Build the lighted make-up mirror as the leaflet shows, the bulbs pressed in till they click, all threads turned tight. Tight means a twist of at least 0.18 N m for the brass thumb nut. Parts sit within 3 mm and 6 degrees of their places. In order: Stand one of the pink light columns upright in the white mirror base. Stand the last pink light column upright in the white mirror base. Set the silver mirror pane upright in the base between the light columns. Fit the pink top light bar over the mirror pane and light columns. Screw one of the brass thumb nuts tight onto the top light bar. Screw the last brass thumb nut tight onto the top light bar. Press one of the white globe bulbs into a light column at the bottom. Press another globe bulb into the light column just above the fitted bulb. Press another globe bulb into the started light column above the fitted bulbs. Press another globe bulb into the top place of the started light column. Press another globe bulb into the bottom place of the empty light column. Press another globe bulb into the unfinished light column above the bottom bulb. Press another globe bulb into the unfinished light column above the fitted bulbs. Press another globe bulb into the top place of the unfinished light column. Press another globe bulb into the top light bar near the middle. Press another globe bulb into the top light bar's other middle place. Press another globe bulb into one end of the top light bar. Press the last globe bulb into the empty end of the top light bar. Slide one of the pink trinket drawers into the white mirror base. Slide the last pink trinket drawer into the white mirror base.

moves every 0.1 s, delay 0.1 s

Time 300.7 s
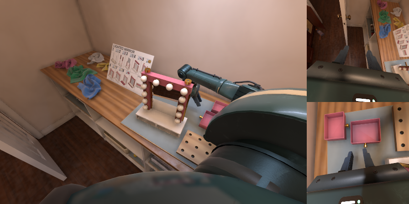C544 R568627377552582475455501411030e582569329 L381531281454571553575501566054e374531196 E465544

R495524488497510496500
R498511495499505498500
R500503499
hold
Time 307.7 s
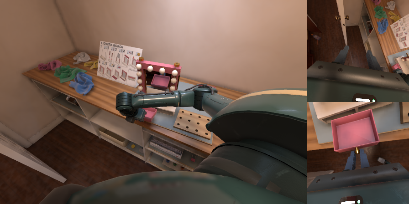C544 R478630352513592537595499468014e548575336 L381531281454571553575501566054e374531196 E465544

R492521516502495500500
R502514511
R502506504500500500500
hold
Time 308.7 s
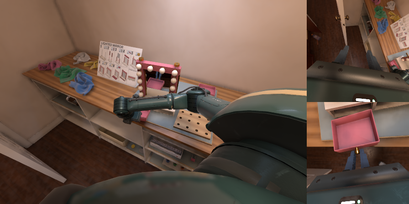C544 R474637357510591540597499476014e542577335 L381531281454571553575501566054e374531196 E465544

R504500508
R503499506
R502496504
R501495502501500500500
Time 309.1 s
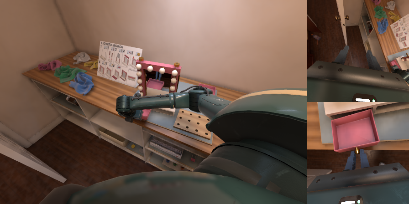C544 R475637360510591540597500476014e544577336 L381531281454571553575501566054e374531196 E465544

R500500500505500499500
R500506500510500497500
R500511500512500497500
R501512501512500497500
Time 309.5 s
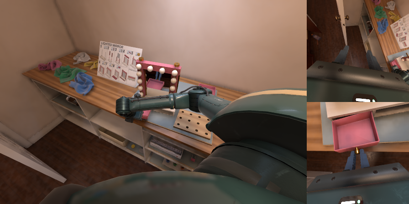C544 R476638360511588547597500477014e543577335 L381531281454571553575501566054e374531196 E465544

R504510501509500498500
R506507501505501499500
R504505504503503499500
R501504508501505499500
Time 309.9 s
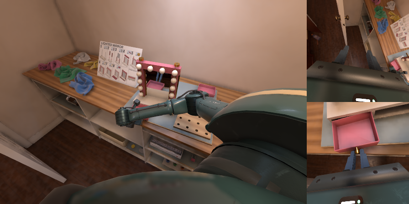C544 R477642361513580558597501477014e542580334 L381531281454571553575501566054e374531196 E465544

R499502510501506499500
R498501511501506500500
R499501512501505500500
R500501510501503500500
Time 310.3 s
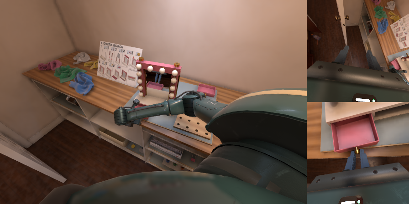C544 R476643365518579559595500470014e539580333 L381531281454571553575501566054e374531196 E465544

R500501506
hold
hold
hold
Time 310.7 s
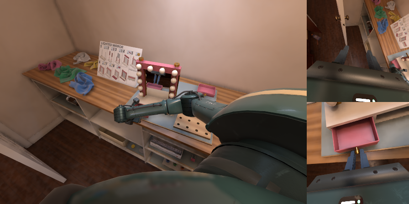C544 R476643368520578559595501467014e538580333 L381531281454571553575501566054e374531196 E465544

R503500510
R507500520
R509500527
R509500527
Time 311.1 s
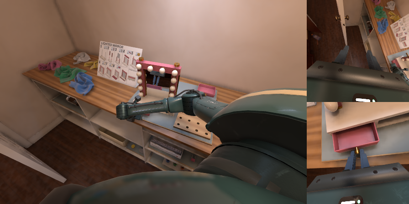C544 R478644372520578559595500467014e539579334 L381531281454571553575501566054e374531196 E465544

R510499527
R509500524
R506500518
R504500512
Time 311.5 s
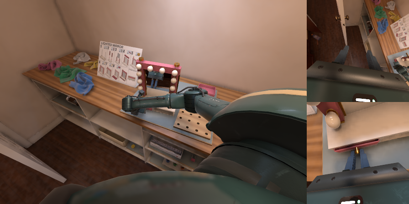C544 R482644385520578559595500467014e540577335 L381531281454571553575501566054e374531196 E465544

R502500506
hold
hold
R501500502500500499516
hold
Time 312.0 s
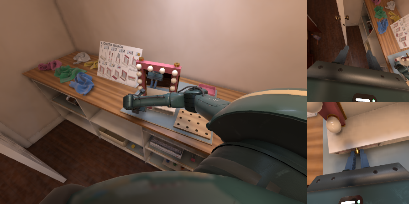C544 R482644387520579559594501467014e540577335 L381531281454571553575501566054e374531196 E465544

R501500501501500500500
hold
R500499498
R498492493
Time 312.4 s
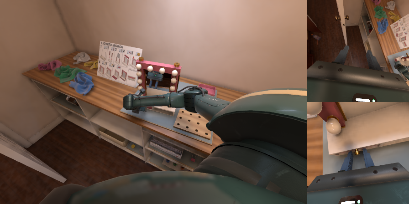C544 R483644387520578559594500467030e540577335 L381531281454571553575501566054e374531196 E465544

R498483487
R507475479
R521473472
R538478471499501500500e543488503
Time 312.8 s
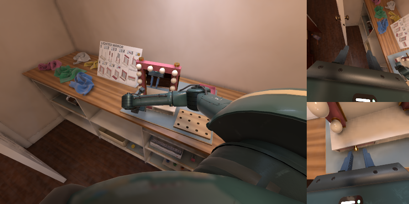C544 R483637381520578559595501467030e544575336 L381531281454571553575501566054e374531196 E465544

R551483474499502500500e551486499
R559487478e556484494
R562490482e558479490
R564493488500502499500
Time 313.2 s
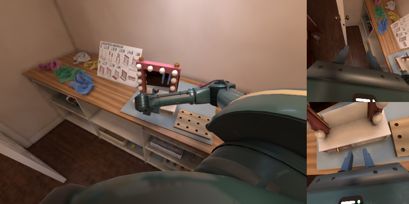C544 R504628370520578559594501466030e566569336 L381531281454571553575501566054e374531196 E465544

R565496494
R563498500499502500500
R561500506
R561502512
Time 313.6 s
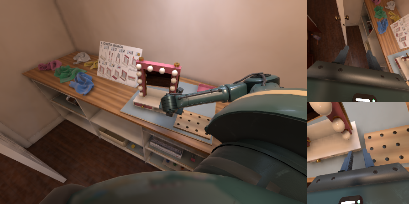C544 R531626367522578558593501464030e589557329 L381531281454571553575501566054e374531196 E465544

R560504518500501499500
R559505524500502499500
R556507530
R551509535500501500500
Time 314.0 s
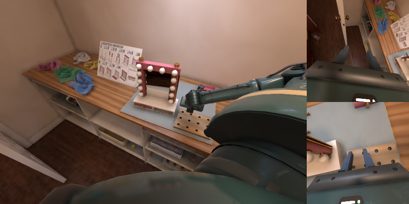C544 R558627375523579557593500462030e603544319 L381531281454571553575501566054e374531196 E465544

R548510540500501500500
R544511544500501500500
R539511547500501500500
R532511546500501500500
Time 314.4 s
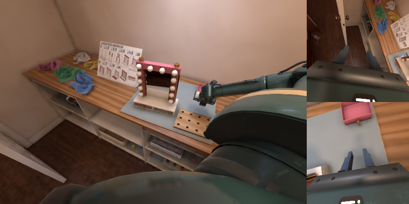C544 R579632392524579557592500461030e605542317 L381531281454571553575501566054e374531196 E465544

R526510542500501500500
R518507531
R511505521
R504503510
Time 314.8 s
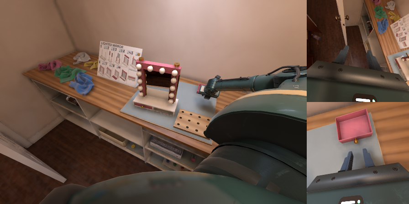C544 R592636410525579556592499460030e600549322 L381531281454571553575501566054e374531196 E465544

R500501503
hold
hold
hold
R501505505
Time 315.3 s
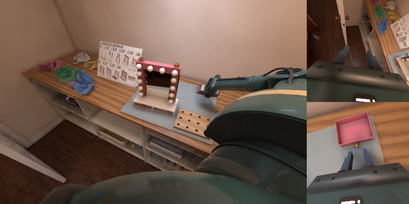C544 R593637413525579556592499460030e598551323 L381531281454571553575501566054e374531196 E465544

R503511509
R503515512
R504516513e484513510
R504514511
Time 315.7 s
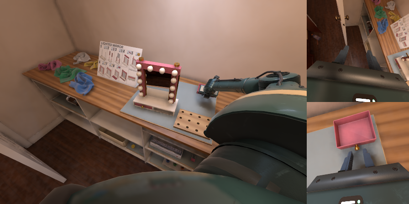C544 R594642417525579556592499460030e595555325 L381531281454571553575501566054e374531196 E465544

R503509508500500499470
R502505504
hold
R500500500
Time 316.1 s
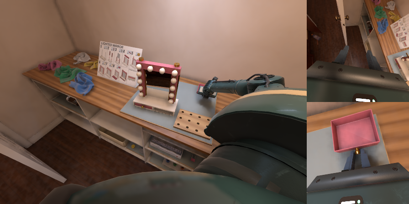C544 R595645420526579556592498460016e590559328 L381531281454571553575501566054e374531196 E465544

hold
hold
R500498500
R500489500
R500478498
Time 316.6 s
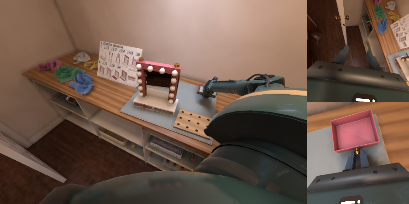C544 R595645420526579556592498460014e590559328 L381531281454571553575501566054e374531196 E465544

R500471486500499501500
R497469471499499501500
R496476455497498501500
R494484444496498501500
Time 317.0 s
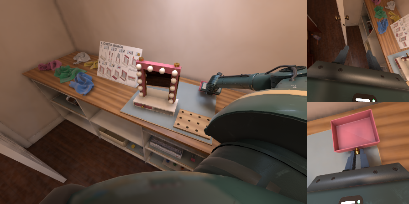C544 R594632411524580555592499461014e599549323 L381531281454571553575501566054e374531196 E465544

R491487440496498501500
R486487440496497501500
R481487441496497501500
R476487444495497502500e511477477
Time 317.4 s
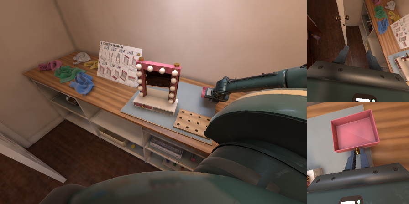C544 R589626385521583552594498465014e609533311 L381531281454571553575501566054e374531196 E465544

R470488447495497502500
R464488450495497502500
R458490454495496501500
R453492460495496502500
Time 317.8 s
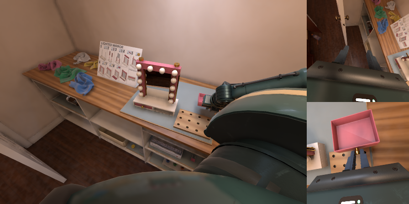C544 R576620363517587547595499469014e613525303 L381531281454571553575501566054e374531196 E465544

R449496466495496502500
R446498472495497502500
R444502477496497501500
R442505481497498501500
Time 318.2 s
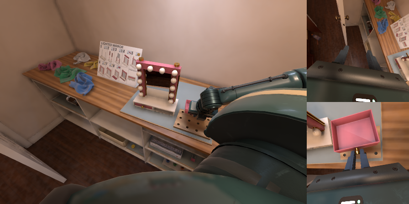C544 R553619349512590541597499474014e611530308 L381531281454571553575501566054e374531196 E465544

R441509486499498501500
R440513490e458550539
R442516494e451548534
R443519497e448544527
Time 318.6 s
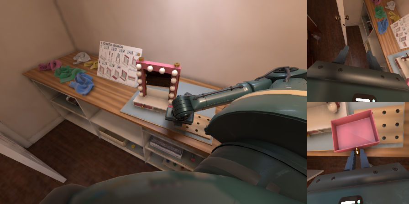C544 R527623343510591540597499476014e596551324 L381531281454571553575501566054e374531196 E465544

R448523499499500501500
R455524503
R475523508
R493519511
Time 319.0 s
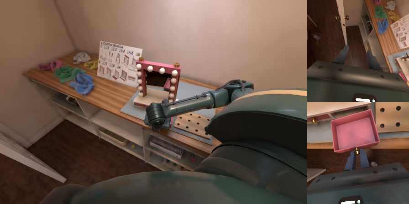C544 R506633343510591539597500476014e575568333 L381531281454571553575501566054e374531196 E465544

R501511508
hold
hold
R500499500
hold
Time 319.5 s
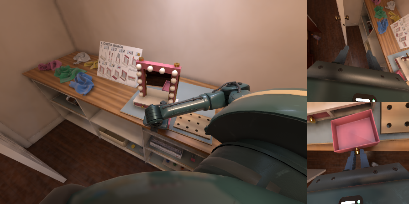C544 R506638346510591539597500476014e573570333 L381531281454571553575501566054e374531196 E465544

hold
R503499505501500498500
R505499510501500497500
R504500509
R502500507
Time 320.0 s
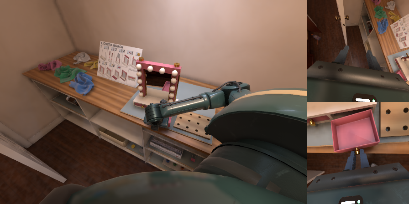C544 R507637349512591540597498476014e573569333 L381531281454571553575501566054e374531196 E465544

R501497503
R501495501501500500500
R501499500505500499500
R500505500509500497500
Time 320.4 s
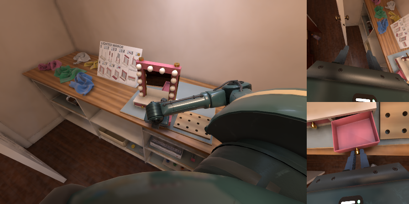C544 R508636350512590541597498476014e574569333 L381531281454571553575501566054e374531196 E465544

R500511500512500496500
R502513502513500497500
R504510501509500498500
R506507501505500499500
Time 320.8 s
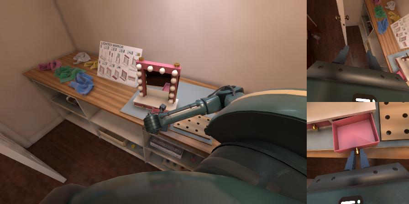C544 R508641350516581556597498476014e570573332 L381531281454571553575501566054e374531196 E465544

R503504504502502499500
R501503507501505499500
R499503509501507499500
R498503511501506499500
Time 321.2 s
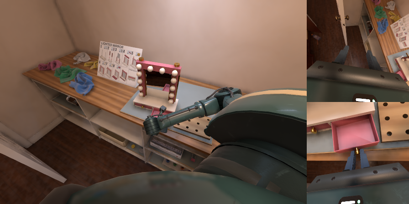C544 R509643352518579559596498472014e569575332 L381531281454571553575501566054e374531196 E465544

R499502512501505500500
R500501510
R500500506
R500500502500500500500
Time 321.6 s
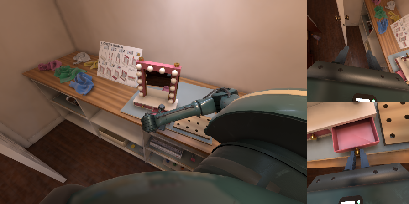C544 R508643357522578558594498467014e567576332 L381531281454571553575501566054e374531196 E465544

hold
hold
R503500510
R507500520
R509500527
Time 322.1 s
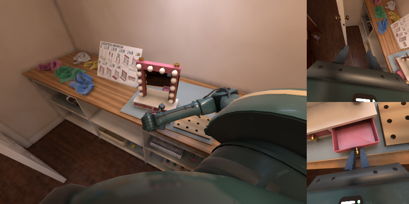C544 R509644359522578558594498467014e567575333 L381531281454571553575501566054e374531196 E465544

R509499528
R509499527
R508500524
R506500518
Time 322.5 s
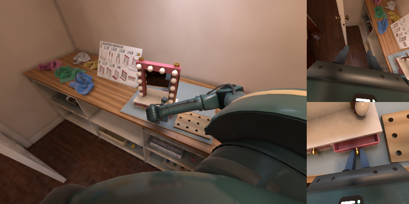C544 R513644370522578558594498467014e570572333 L381531281454571553575501566054e374531196 E465544

R504499512
R502499506
R501499502
hold
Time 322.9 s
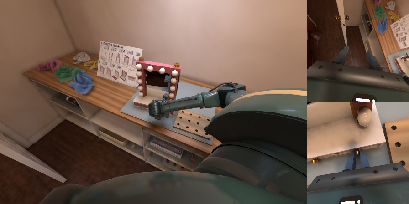C544 R515644376522579558594498467014e571571334 L381531281454571553575501566054e374531196 E465544

hold
R501499502501500499516
hold
hold
hold
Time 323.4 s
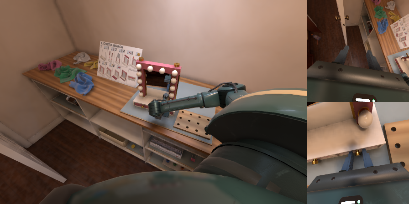C544 R515643376523578558594497467030e571571334 L381531281454571553575501566054e374531196 E465544

R499497496
R497490492
R496480486
R495472480
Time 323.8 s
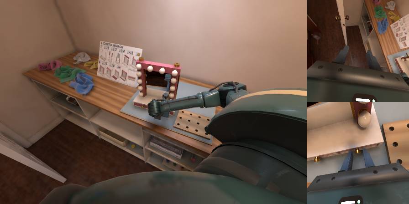C544 R514640374523578559594497467030e571570334 L381531281454571553575501566054e374531196 E465544

R498468476
R502468477
R504472481
R504480486
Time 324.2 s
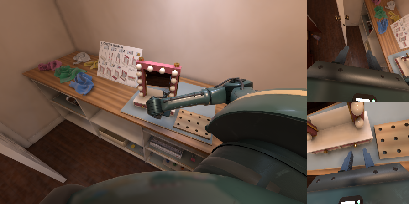C544 R514626364522578559594498467030e574567334 L381531281454571553575501566054e374531196 E465544

R502489491
hold
hold
R500500501
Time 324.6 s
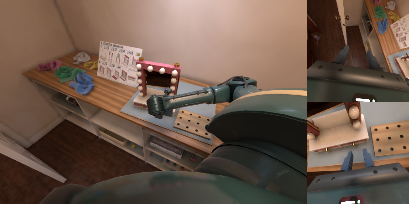C544 R515622361523578558594497467030e576565334 L381531281454571553575501566054e374531196 E465544

hold
hold
hold
hold
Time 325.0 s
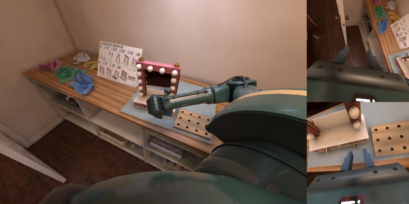C544 R515622361523578558594497467030e576565334 L381531281454571553575501566054e374531196 E465544

hold
hold
hold
hold
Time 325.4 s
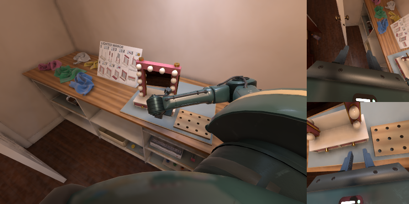C544 R515622361523578558594497467030e576565334 L381531281454571553575501566054e374531196 E465544

done
